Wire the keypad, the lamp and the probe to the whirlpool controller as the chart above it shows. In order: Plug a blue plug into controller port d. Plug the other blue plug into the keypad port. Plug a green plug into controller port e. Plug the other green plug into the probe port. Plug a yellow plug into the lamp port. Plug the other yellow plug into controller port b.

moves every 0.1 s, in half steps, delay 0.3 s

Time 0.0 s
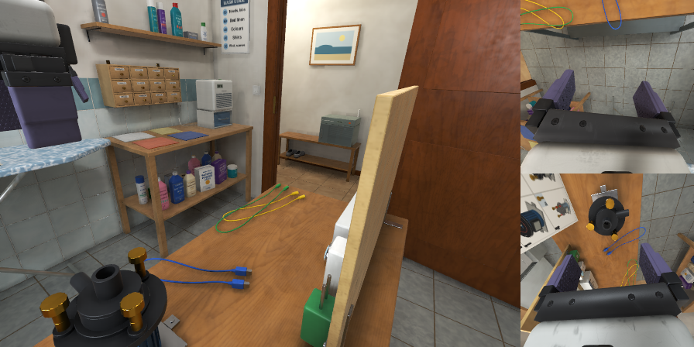C522 R442516313500600500416500555094e470458238 L390520388539592498432527432094e299498421

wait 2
R502502502500496500500
R502504504502490498500
R504506506504484496500
R506508506504478496500
R509512507504472494500
R511514511503464492500
R513516513505458492500
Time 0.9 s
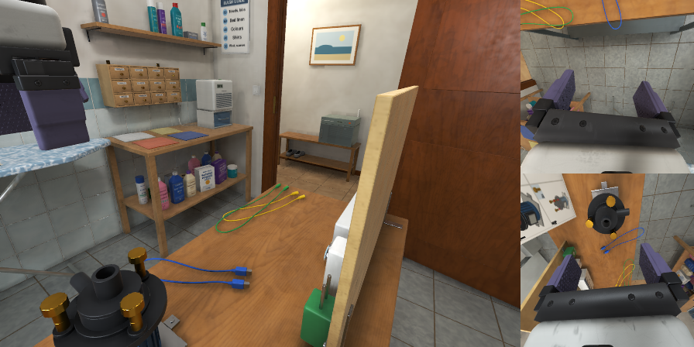C522 R442517314502600502412501547094e470458238 L390520388539592498432527432094e299498421

R513518513505454490500
R515520513505448488500
R515520515505442486500
R515522517503438482500
R515522517503436480500
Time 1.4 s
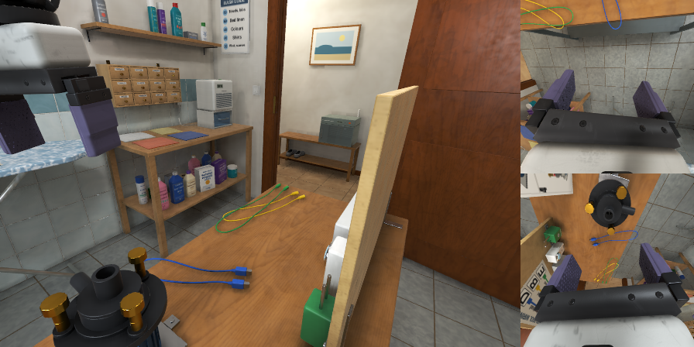C522 R445521317508599507401507513094e470459239 L390520388539592498432527432094e299498421

R515524519502432478500
R515524517501428478500
R513522517498426474500
R513522517496426472500
R511524517496426470500e498520500
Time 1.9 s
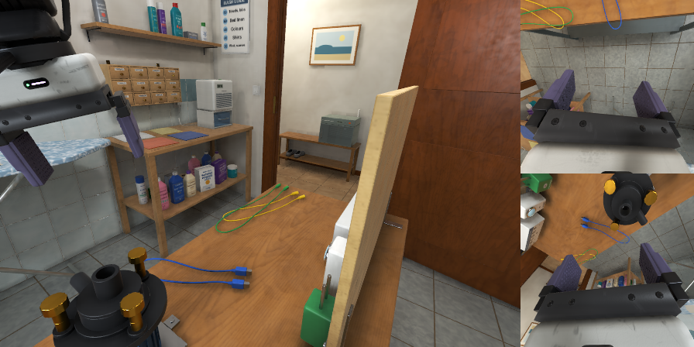C522 R449526321517597516410522463094e471462240 L390520388539592498432527432094e299498421

R511522515494426470500
R507522514494426468500
R507520516494426466500
R503520514492428466500
R503518512490432467500
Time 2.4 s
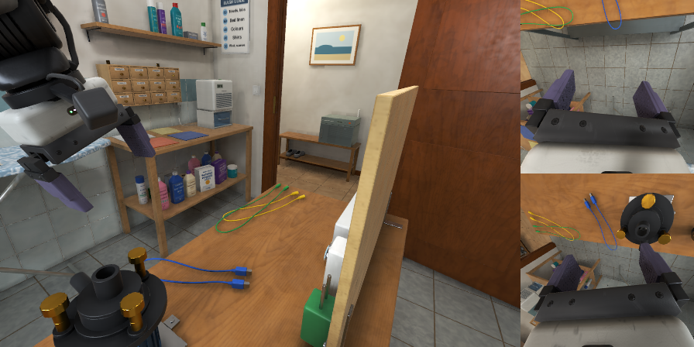C522 R453533326526592528467536413094e470466241 L390520388539592498432527432094e299498421

R503516510490438469500e496516498
R501516510490442469500e496518496
R499516508490444471500
R497512508492448472500
R498510506492456474500
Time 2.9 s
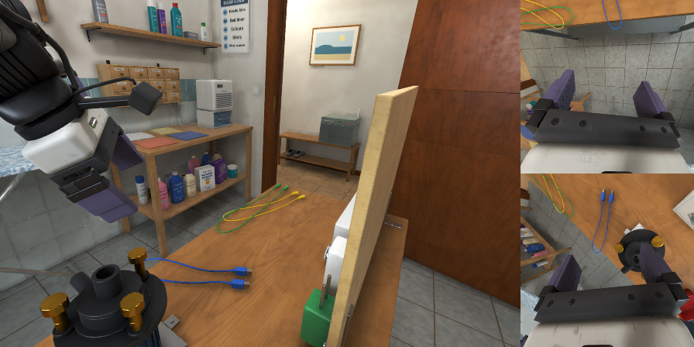C522 R454538329532586539535528411094e470469241 L390520388539592498432527432094e299498421

R496510504492462476500
R496510504495466478500
R498508504495472482500
R498506502497480488500e496508496
R498502502497486492500
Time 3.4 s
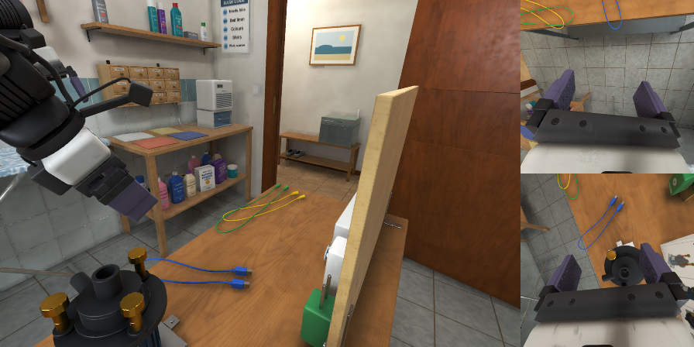C522 R453541331534582547573508432094e469471241 L390520388539592498432527432094e299498421

R498502500
R500500502500498498500
hold
hold
hold
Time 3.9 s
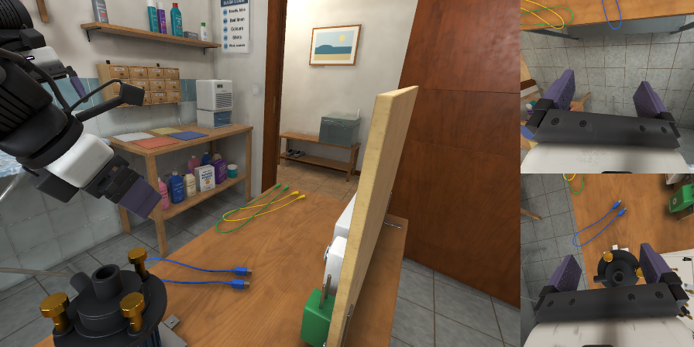C522 R452542332534580550582500443094e469473241 L390520388539592498432527432094e299498421

B501500499
B504500497
B509500494
B514500491
B518500487
B522500484
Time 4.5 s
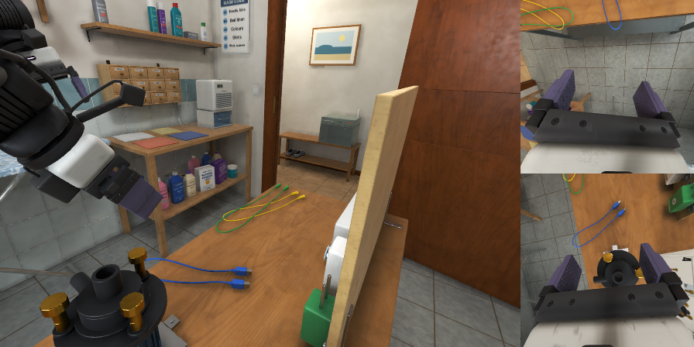C522 R453542332534580549582500443094e469473241 L391520388539592498431527433094e300498421

B527501481
B531502478
B536502475
B540502473
B545504470
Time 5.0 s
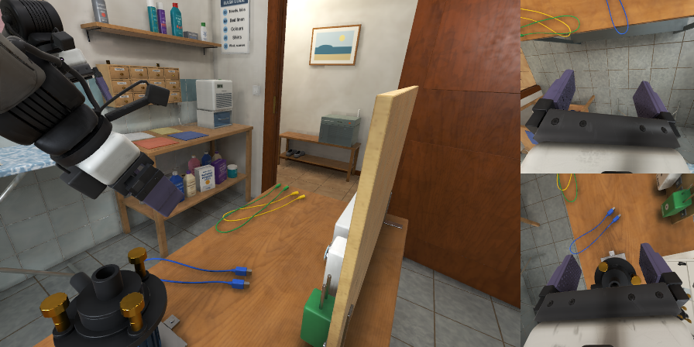C522 R461542334537580548579500438094e471473243 L402520394538592496428527437094e312498431

B548506468
B552507465
B556508463
B559511461
R500500500 B562513459
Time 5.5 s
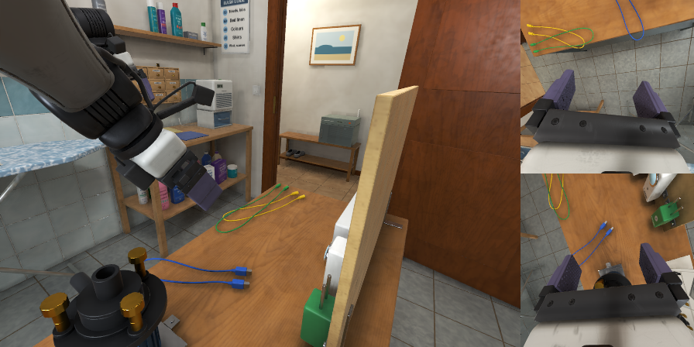C522 R475542340542580543572500430094e476473247 L422520406538592492421527445094e336498451

B564515457
B566518456
B568522455
B569524454
B571527452
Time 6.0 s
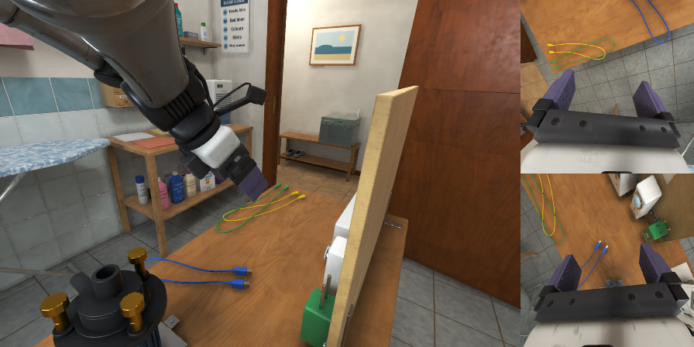C522 R494542348548580537561500420094e480473256 L452520422536592486414527457094e372498478

B571530452
B570533452
B569535452
B568537451
B566540451
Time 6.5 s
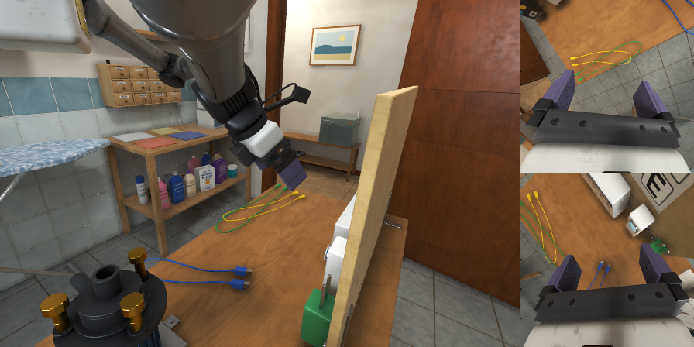C522 R512542360553580528546500411094e483473271 L483520439533592480408527472094e414498508

B563542452
B562543453
B559544454
B555545455
B551545456
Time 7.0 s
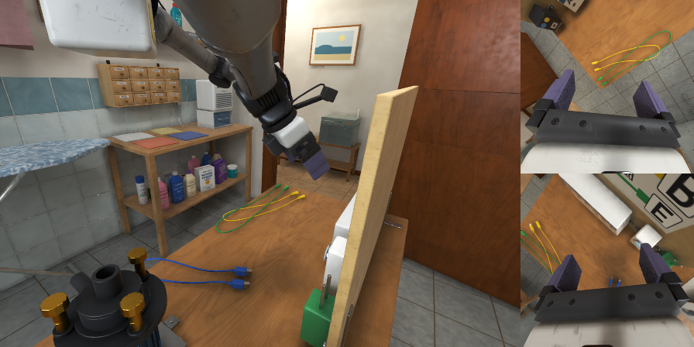C522 R526542373557580518530500405094e483473289 L512520456529592475404527489094e457498535

B548545458
B545545459
B541543461
B537541463
B533539466
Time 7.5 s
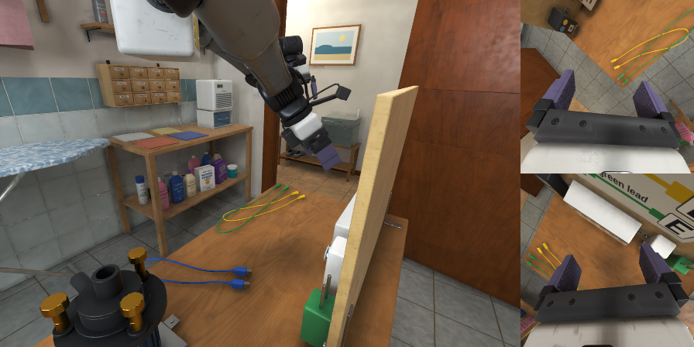C522 R536542384560580509516500401094e481473310 L534520468525592471404527503094e495498556

B530538468
B526535470
B523532473
B520528475
B517525478
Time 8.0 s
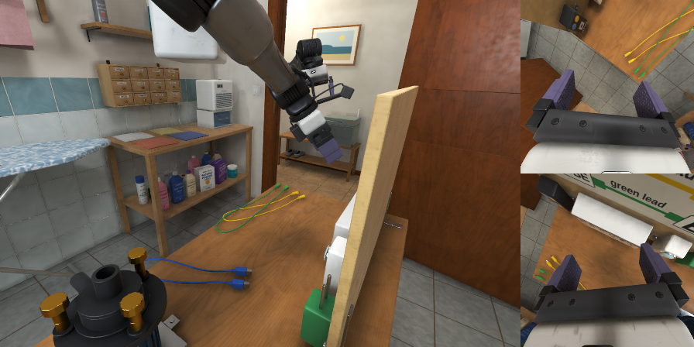C522 R543542396560580501501500400094e478473328 L552520479521592467405527517094e525498571

B514522481
B511519485
B509515488
B507511491
B504507494
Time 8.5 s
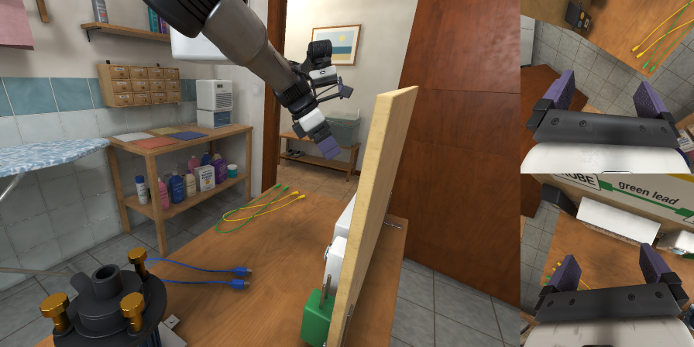C522 R544542402560580496493500400094e475473340 L561520484518592466407527525094e542498578

hold
hold
hold
hold
hold
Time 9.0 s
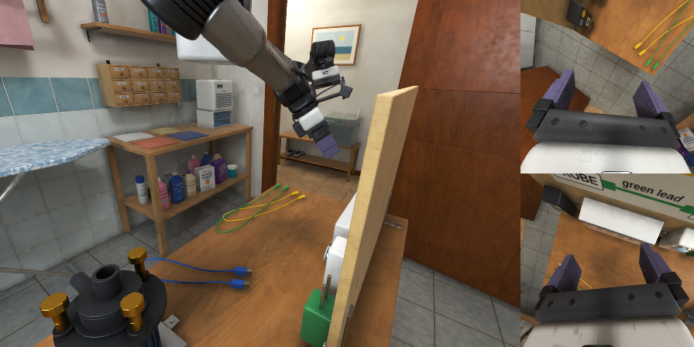C522 R545542404560580495491500400094e474473345 L563520486517592465408527527094e548498581

R487510493
R471522484500500500491
R450538475500500498500
R438548468500502494478
R427556461499502492500
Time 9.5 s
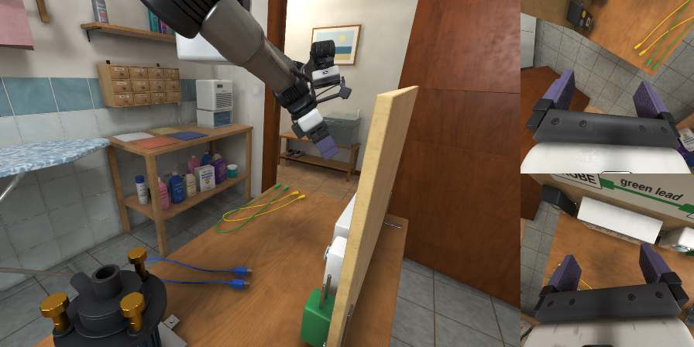C522 R543544403560580494491500400094e473472345 L563520486517592465408527527094e548498581

R423560459499502492470
R423560459499502492500
R423560459499502492475
R423560457497502492500
R423560457497504492480
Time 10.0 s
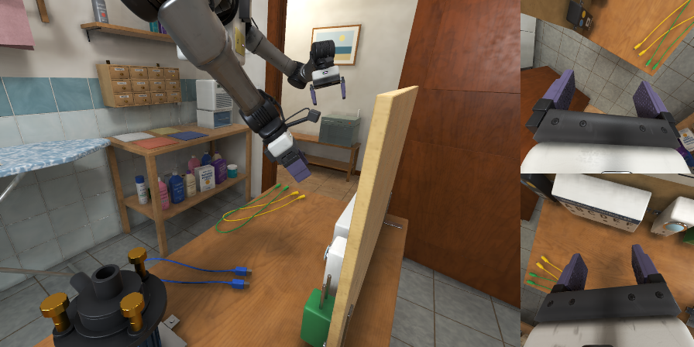C522 R526557393564576493489500401067e465469343 L563520486517592465408527527094e548498581

R423560459499504490500
R423560461499502490490
R423560459499502492500
R423560457499502492500
R423560459497502492500
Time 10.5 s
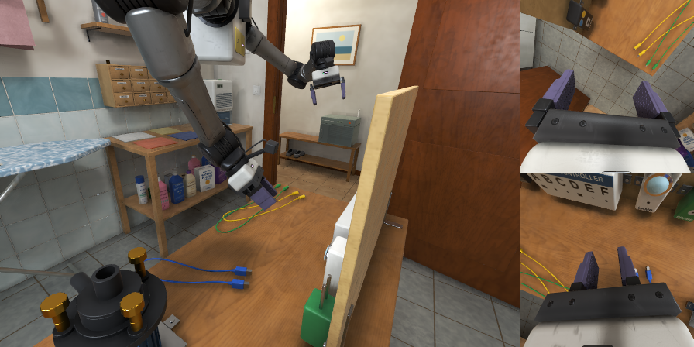C522 R508571384569571491487500401033e460471344 L563520486517592465408527527094e548498581

R429562461497502492500
R450566469
R476568478500502498500
R499558486e505550520
R510542493
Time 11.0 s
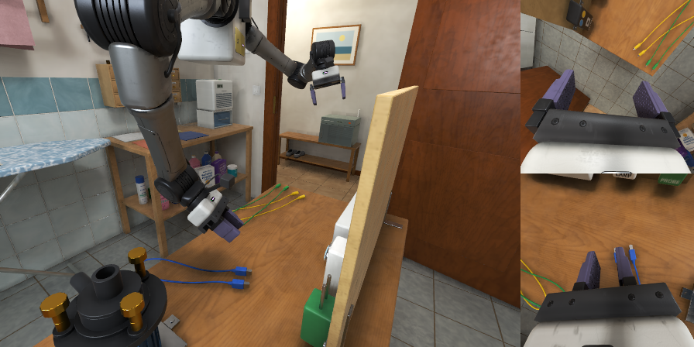C522 R487587373575566489486500401028e456481347 L563520486517592465407527527094e548498581

R510522497
hold
hold
hold
R506516498500498500500
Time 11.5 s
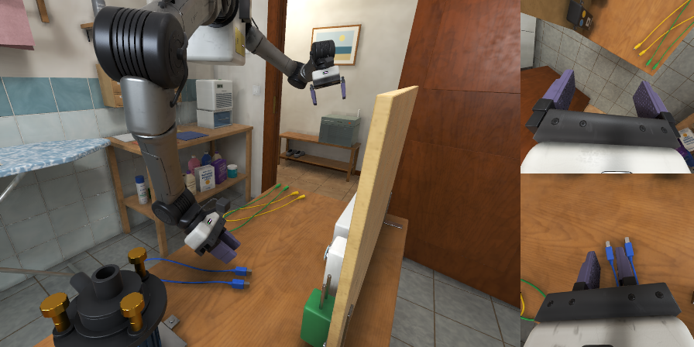C522 R486600370575565489485500401028e456492352 L563520486517592465408527527094e548498581

R512532497500494500500
R516540499500492500500
R516540499500494502500
R514536497
R512528497
R506516500
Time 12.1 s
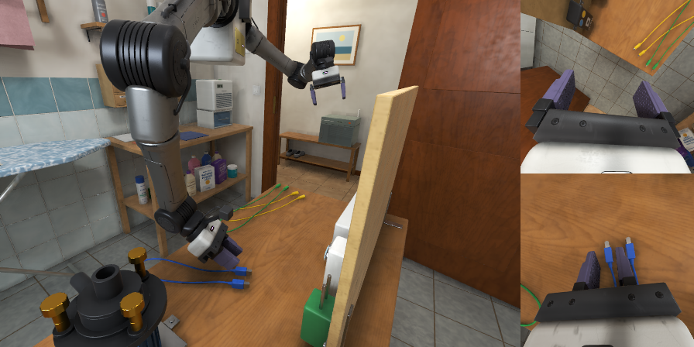C522 R488606369576565491488500401028e457496354 L563520486517592465408527527094e548498581

R502506500
hold
R500500500500500500472
hold
hold
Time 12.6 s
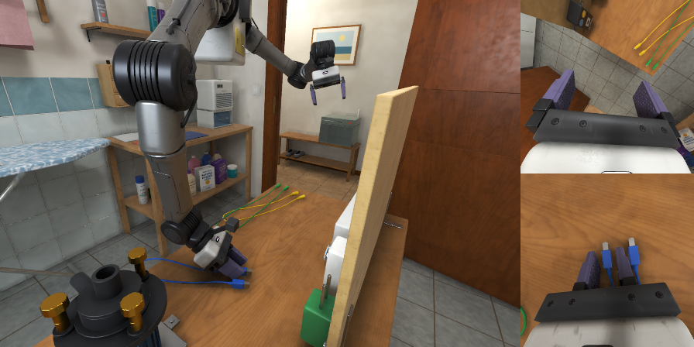C522 R490612369575565492489500401028e458501357 L563520486517592465408527527094e548498581

hold
hold
hold
hold
hold
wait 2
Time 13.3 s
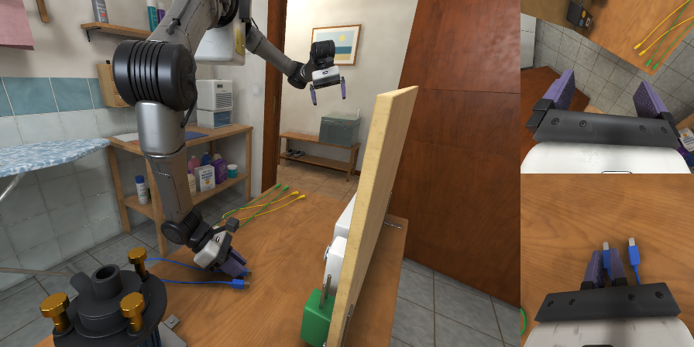C522 R490612369575565492490500401013e458501357 L563520486517592465408527527094e548498581

R500480500
R500460500
R502434498508502497500
R504420502518504493500
R511424507525506490500
R517440511531506488500
R525456518535508486500
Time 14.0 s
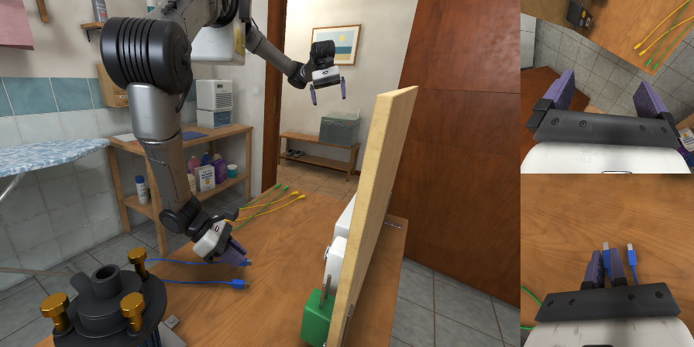C522 R490602369576565494488504401013e457495353 L563520486517592465408527527094e548498581

R532466522537508485500
R538476525537508487500
R540484527535508488500
R542492531535510488500
R542498531535510488500
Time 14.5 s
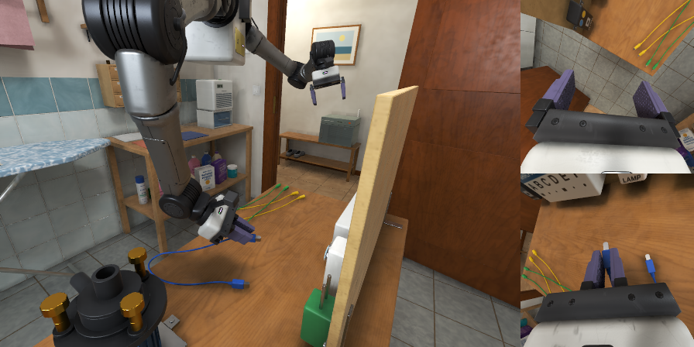C522 R496589373583556506484534407013e457484348 L563520486517592465408527527094e548498581

R544500531535508488500e517528511
R544502529535508488500
R544504531535508488500
R542506531535510488500
R542504531535510488500
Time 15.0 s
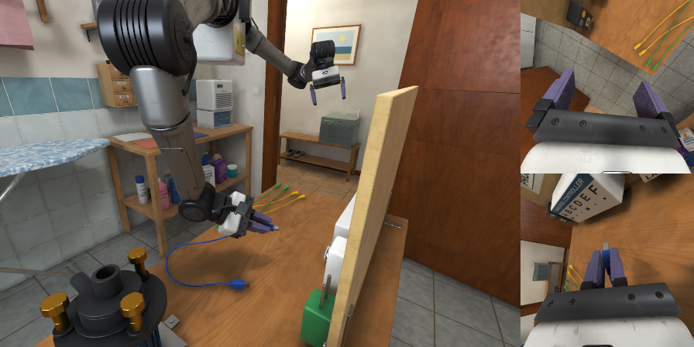C522 R507587381589543515483563425013e460489350 L563520486517592465408527527094e548498581

R542504531533508488500
R542504531533508488500
R544504531535508488500
R544504531535510490500
R542504531535510490500
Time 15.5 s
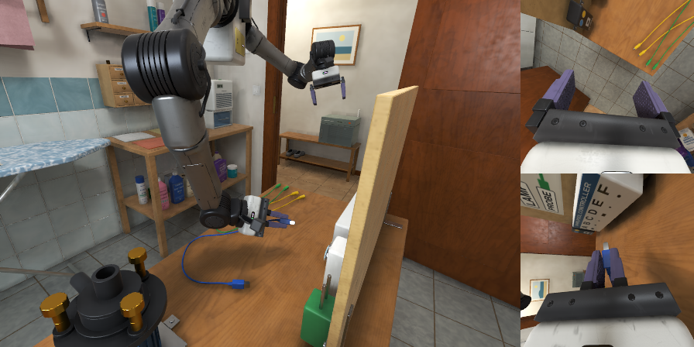C522 R519588389595527519486585450013e463498354 L563520486517592465408527527094e548498581

R542504531535510488500
R544506531535508488500
R552510533533508488500
R560518530529508490500
R563530514522506493500
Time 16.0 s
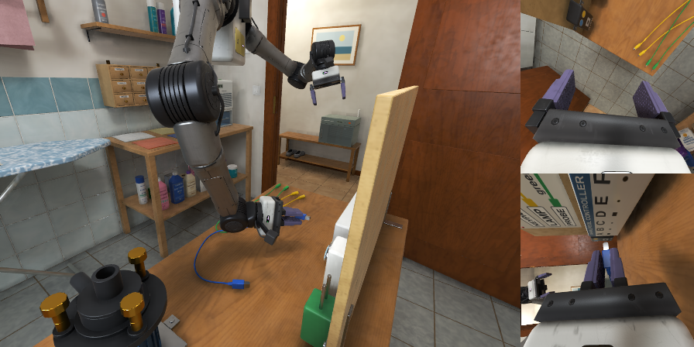C522 R530589397598510517494598481013e467509361 L563520486517592465408527527094e548498581

R558536494
R547526483
R535510482
R519502487
hold
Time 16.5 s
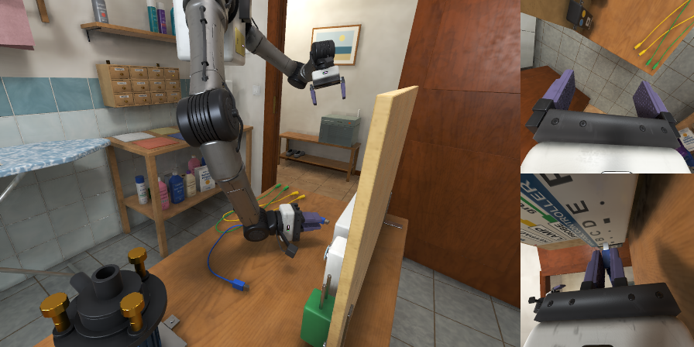C522 R545596401599500514500600500013e474520373 L563520486517592465408527527094e548498581

hold
hold
hold
hold
R502500498502500500500
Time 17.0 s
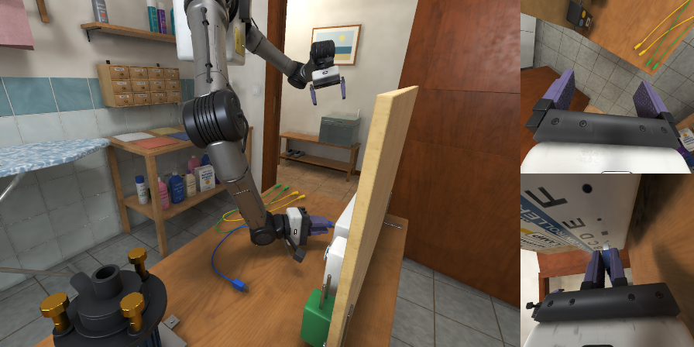C522 R549597398599500513500600499013e477521374 L563520486517592465408527527094e548498581

R506500496
R510500493
R512500493
R510500493
R510500493
R510500493
R510500493
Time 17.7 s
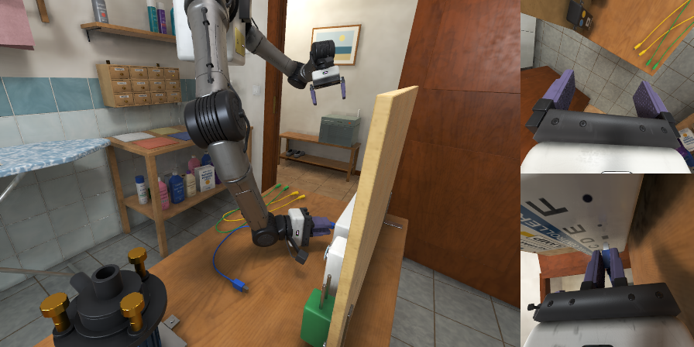C522 R550597397599500513500600500013e478521374 L563520486517592465408527527094e548498581

R508498493
R508498493
R509498491498500498500
R513498489
R515496489
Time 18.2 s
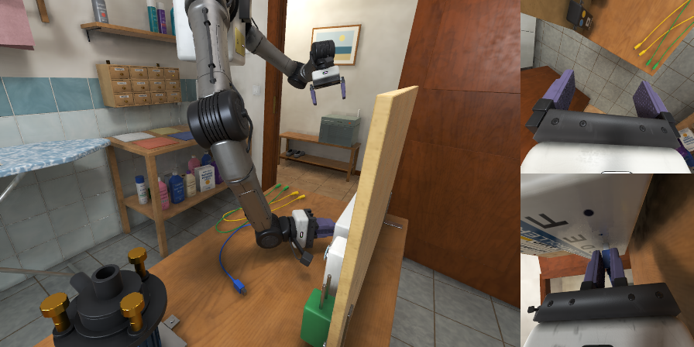C522 R553597396599500513500600500013e479521375 L563520486517592465408527527094e548498581

R515496489
R517494487
R519494485498504498500
R523494482
R525494482
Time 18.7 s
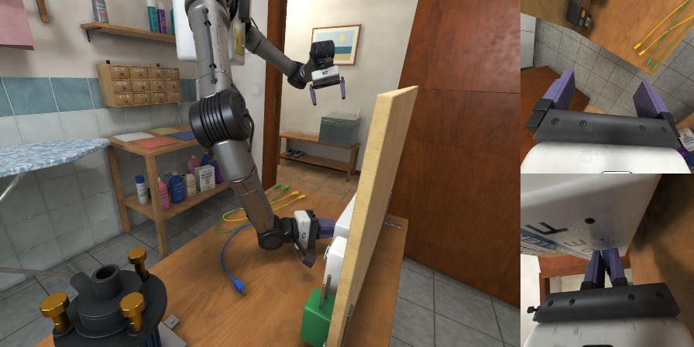C522 R554597395599500515500600500013e480521375 L563520486517592465407527527094e548498581

hold
R519494485
hold
hold
R513494489
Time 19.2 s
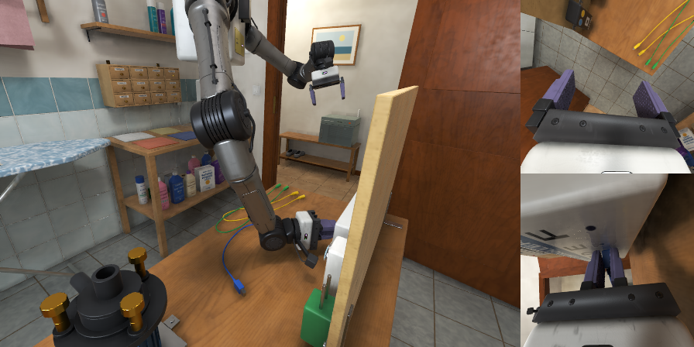C522 R555597394599500514500600499013e481521375 L563520486517592465407527527094e548498581

R506496494500502500500
R500498498502502502500
R494500502e502496500
R492500503
R492502503500500500500
hold
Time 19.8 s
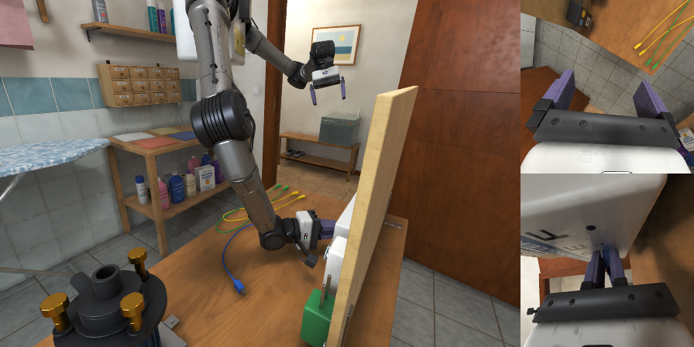C522 R555597394599500514500600499013e480521375 L563520486517592465407527527094e548498581

hold
R498500500
hold
hold
hold
R498500500500500500515
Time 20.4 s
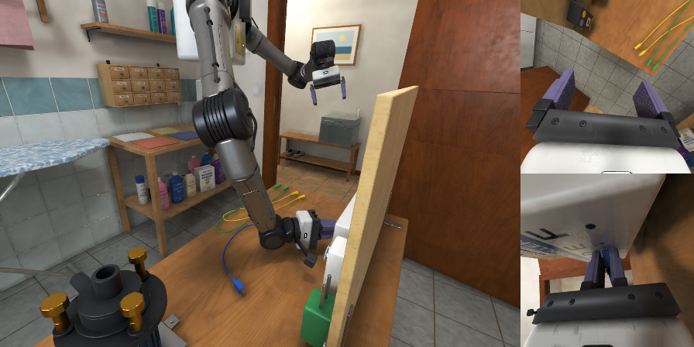C522 R555597394599501513499600500013e481521375 L563520486517592465408527527094e548498581

hold
hold
hold
hold
hold
hold
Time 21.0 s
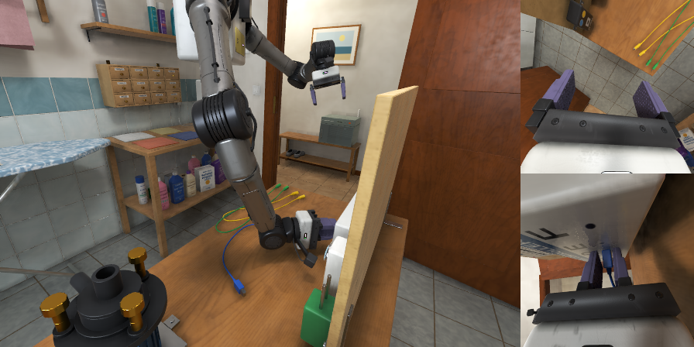C522 R555597394599501513499600500020e481521375 L563520486517592465408527527094e548498581

hold
R480500497
R456500495
R433492487494502504500
R424482479487504509500
R434478474479508513500
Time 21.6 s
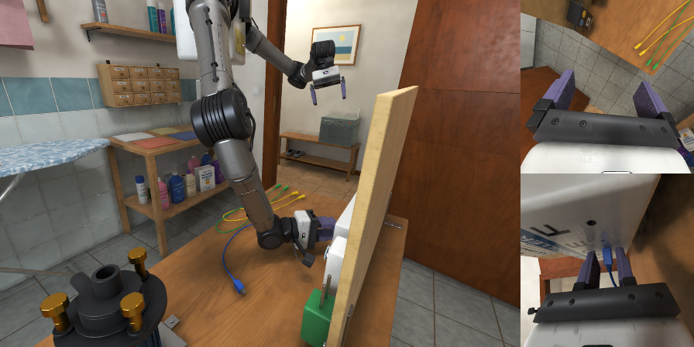C522 R552597394599501513499600500028e480520375 L564520486517592465408527527094e548498581

R450480477475510516500
R461482483471510518500
R463484480471512520500
R460486479471512522500
R460488479471510522500
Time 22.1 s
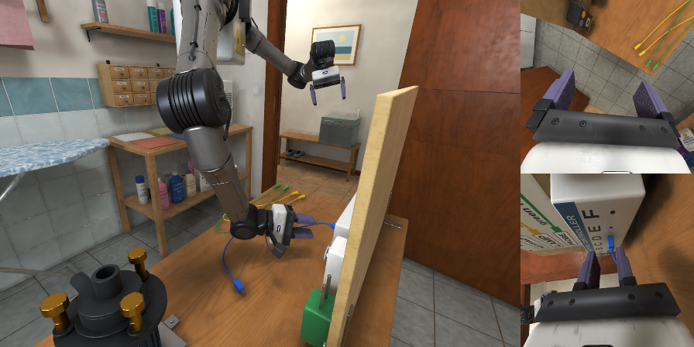C522 R536592389599513506488598484028e470512364 L563520486517592465408527527094e548498581

R458490479471510522500
R458490479471512522500
R458492479471512522500
R458492479471512522500
R458494477474512524500
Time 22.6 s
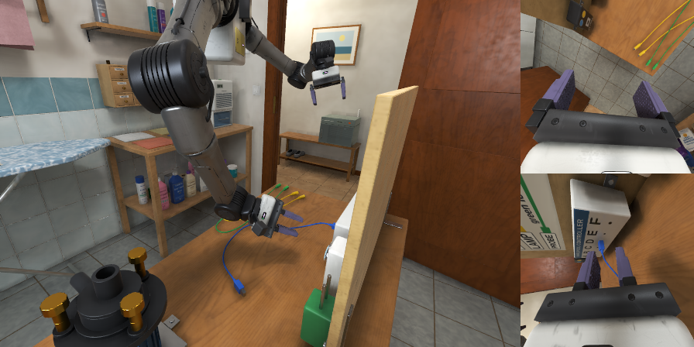C522 R525589384594532490466586462028e463502357 L563520486517592465408527527094e548498581

R456496477474512524500
R454496477474510524500
R454498479474510526500
R456500477476512526500e502488494
R456502477476512526500
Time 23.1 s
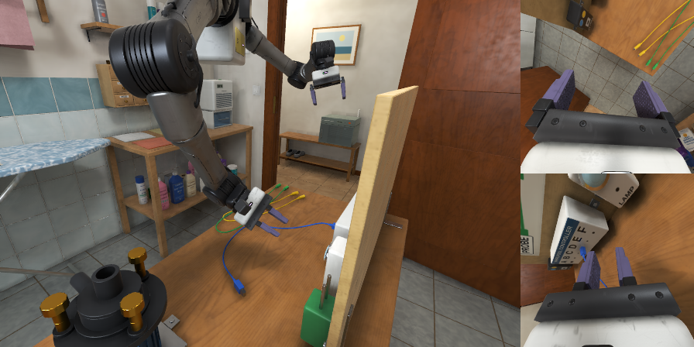C522 R514587378583546470445565448028e460496353 L563520486517592465408527527094e548498581

R456502477476510526500
R452504477476510526500
R452508477476512528500
R454510479476512528500
R454510479478510528500
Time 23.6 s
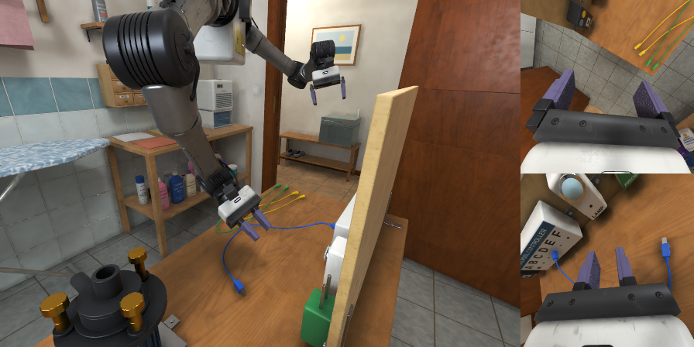C522 R502587372567556452428537442028e459493352 L563520486517592465408527527094e548498581

R450514475480510527500
R456532469484508523500
R468550468487506515500
R484552475
R497540484498502502500
